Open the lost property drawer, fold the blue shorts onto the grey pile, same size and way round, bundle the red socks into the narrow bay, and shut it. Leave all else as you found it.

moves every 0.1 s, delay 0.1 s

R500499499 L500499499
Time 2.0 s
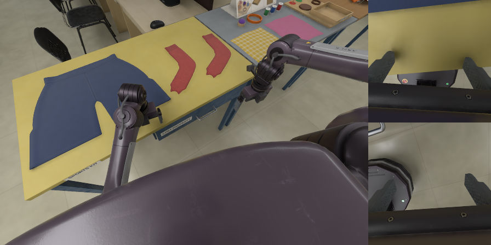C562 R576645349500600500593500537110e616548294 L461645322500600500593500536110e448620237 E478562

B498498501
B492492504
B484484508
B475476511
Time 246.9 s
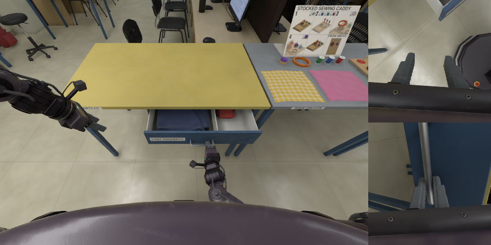C555 R533677340501541591500409541010e583620230 L421616327524594525572501430046e370550245 E500555

R500500525e497502518
R500500524
R500500524
R500500524
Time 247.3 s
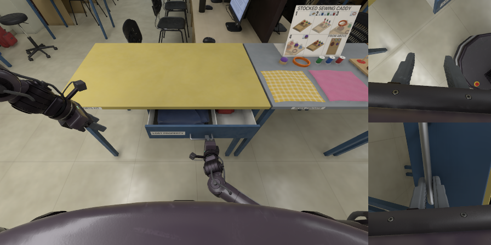C555 R533677349501541591500409541010e581621236 L421616327524594525572501430046e370550245 E500555

R500500525
R500500525
R500500524
R500500524
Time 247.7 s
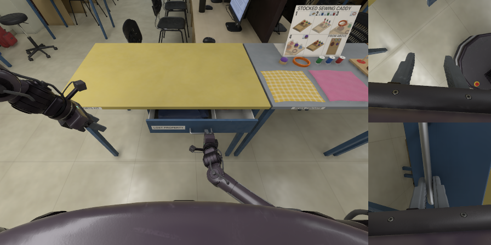C555 R533677358501540591500409540010e579622242 L421616327524594525572501430046e370550245 E500555

R500500524
R500500520
R500500516
R500500514
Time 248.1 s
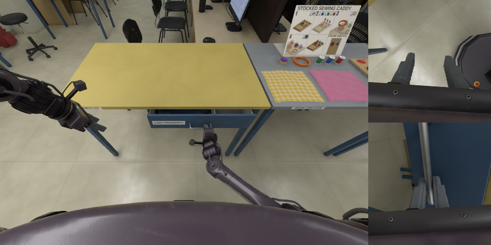C555 R533677366501540591500409540010e576622247 L421616326524594525572501430046e370550245 E500555

R500499515
R500499515
R500499516
R500499515
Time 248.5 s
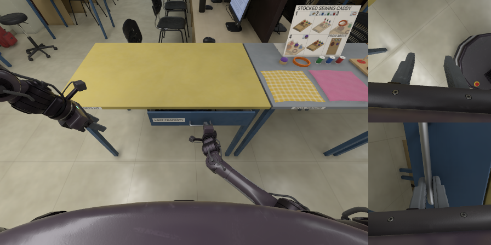C555 R533677371501541591500409541010e575622250 L421616326524594525572501430046e370550245 E500555

R500499514
R500499512
R500499511
R500499509
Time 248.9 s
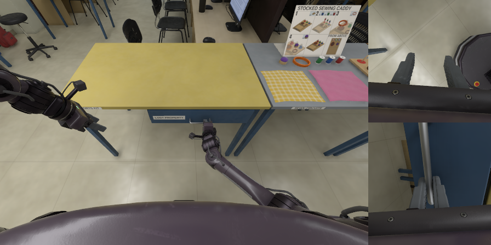C555 R533677375501541591500409541010e573621253 L421616326524594525572501430046e370550245 E500555

R500499509
R500499509
R500499509
R500499507
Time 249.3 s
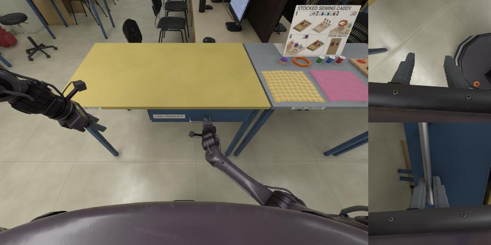C555 R533677376501541591500409541010e572621255 L421616326524594525572501430046e370550245 E500555

hold
hold
R500499503
R500499501500499501527
R500499500
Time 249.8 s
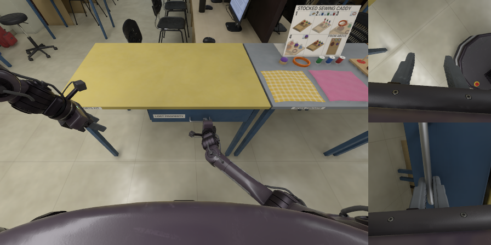C556 R533677376501541591500409541010e573621254 L421616326524594525572501430046e370550245 E500555

hold
R500499500501500500500
hold
hold
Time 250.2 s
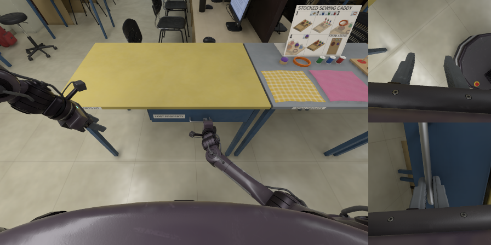C556 R533677376501540591500409540010e573621254 L421616326524594525572501430046e370550244 E500555

hold
hold
hold
hold
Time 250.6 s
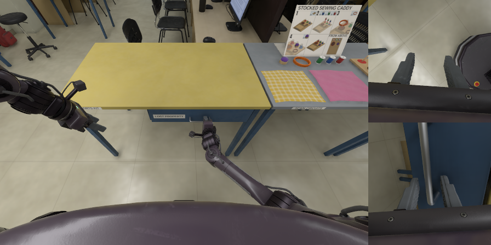C556 R533677376501540592500408540037e573621254 L421616326524594525572501430046e370550244 E500555

R501499498500500500503 L501499499500500500510
R501496491
R501492482500500500504 L501499499500500500521
R501490478
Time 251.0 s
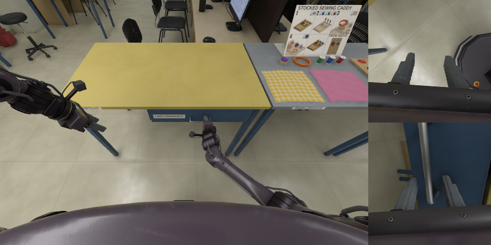C556 R533676373501540591500409540044e575621250 L421616326524594525572500430050e370550244 E500555

R500490478500500500517 L501499498500500500521
R501490477
R500489475500500500519 L501500500500500500510
R501488474
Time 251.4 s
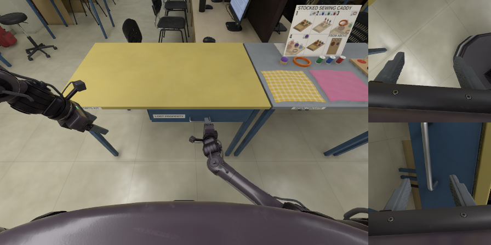C556 R533671363501541591500409541067e580621243 L421616326524594525572500430085e370550244 E500555

R501488474501500501519 L501499499501500500511
R501489475
R501488474500500500520 L501499498500500501510
R500488474
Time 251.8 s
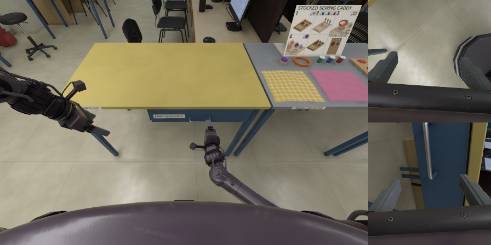C556 R533666352500540591500409540100e585620235 L421616326524594525572501430106e370550244 E500555

R501490476
R501494485
R501497495
hold
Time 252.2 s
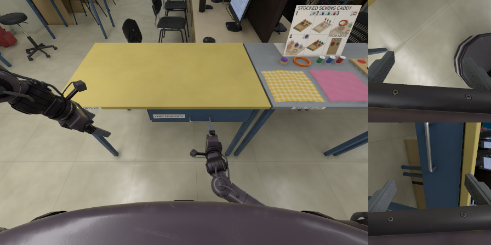C556 R533663344500541591500409541110e587619231 L421616326523594525572501430110e370550244 E500555

hold
hold
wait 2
L501499500
hold
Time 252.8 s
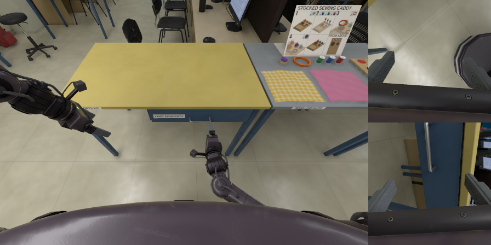C556 R532662344500541591500409541110e587619231 L421616326523594525572501430110e370550244 E500555

hold
hold
hold
hold
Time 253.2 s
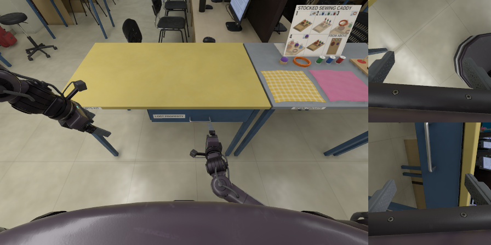C556 R532663344500541591500409541110e587619231 L421616326523594525572501430110e370550244 E500555

hold
hold
hold
hold
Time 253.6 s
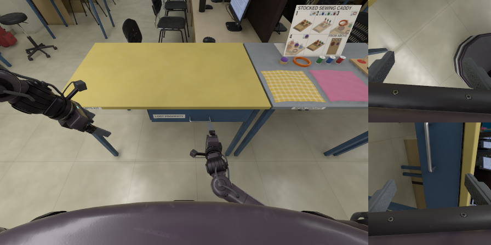C556 R532663344500541591500409541110e587619231 L421616326523594525572501430110e370550244 E500555

done
